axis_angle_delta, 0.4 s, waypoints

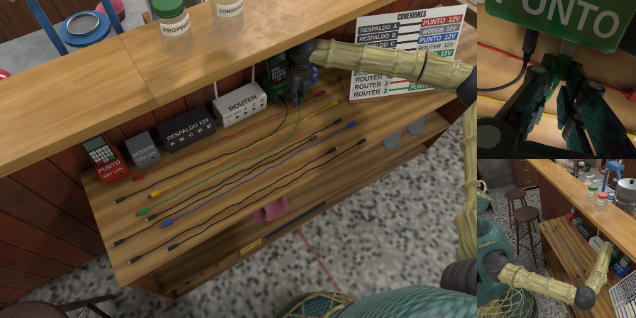R 790 -396 47, 0 -1 -100, -10 -99 1, 14. Base. Camera 293 189 958, 40 -26 -88, -59 -81 -3

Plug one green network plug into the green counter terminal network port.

position: 1.7 -0.1 0.0; rotation: -0.06 -1.00 -0.06 0.2; gripper: 0.0
base: 0.0 0.0 0.0
